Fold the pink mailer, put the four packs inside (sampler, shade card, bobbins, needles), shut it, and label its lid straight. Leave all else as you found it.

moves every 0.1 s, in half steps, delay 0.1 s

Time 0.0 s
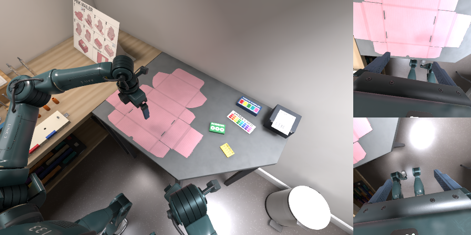C560 R505647253500600499571499430110e535602184 L459644343500600500571500430110e386601330

hold
R500496500 L500496500
R500486500e500486500 L500486500e500486500
R500472500e500470500 L500472500e500470500
R500458500e500458500 L500458500e500458500
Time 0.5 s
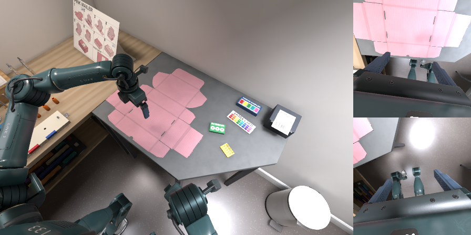C560 R505644253500600499571499430110e534601184 L459642343500600500571500430110e386600330

R500448500e500454500 L500450500e502454499
R500446500e498452501 L500446500e502452499
R500452500e500456500 L500452500e500456500
R500456500e500456500 L500456500e500456500
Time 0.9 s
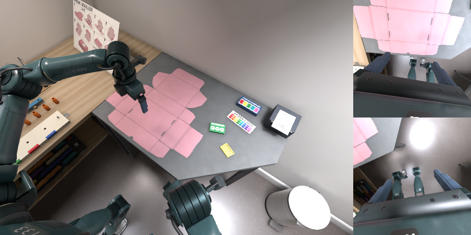C560 R505632253500600499571499430110e534590184 L459630343500600500571500430110e386588330

R500458500e500456500 L500458500e500456500
R500460500e500458500 L500458500e500458500
R500458500e500458500 L500458500e500458500
R500458500e500458500 L500458500e500458500
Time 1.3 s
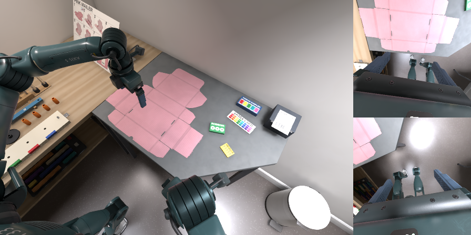C560 R505623253500600499571499430110e534580184 L459621343500600500571500430110e386578330

R500458500e500458500 L500458500e500458500
R500460500e500460500 L500460500e500460500
R500464500e500462500 L500464500e498462501
R500476500e502466499 L500474500e497466502
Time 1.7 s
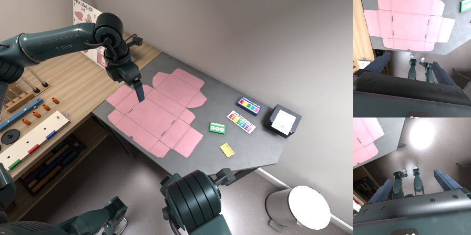C560 R505616253500600499571499430110e534574184 L459613343500600500571500430110e386572330

R500490500 Le498480501
hold
hold
hold
